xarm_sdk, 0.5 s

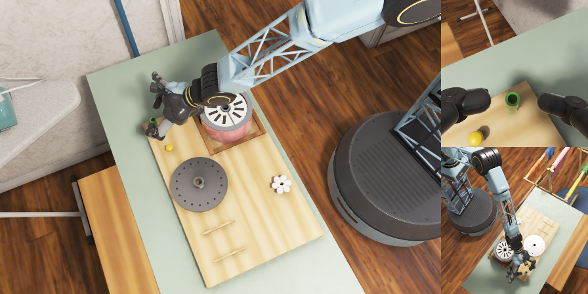R 897 -453 124, 56 -46 -70, -64 -77 0, 49, tips 0 -37 159, 30 123 158, 0 35 161, -30 124 157. Camera 990 136 1076, -20 -38 -90, -85 52 -3
arm.set_servo_cartesian([897.1, -453.1, 123.6, -179.9, -45.9, -39.5])
arm.set_gripper_position(271)
arm.move_thumb(0.0, -37.1, 159.3)
arm.move_index(30.3, 123.2, 158.4)
arm.move_middle(0.0, 34.7, 161.1)
arm.move_ring(-30.3, 124.3, 157.2)

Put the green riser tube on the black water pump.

arm.set_servo_cartesian([902.7, -460.0, 94.5, -179.8, -45.9, -39.6])
arm.set_gripper_position(205)
arm.move_thumb(0.0, -31.2, 157.7)
arm.move_index(30.3, 125.1, 157.0)
arm.move_middle(0.0, 29.5, 160.2)
arm.move_ring(-30.3, 123.8, 158.0)
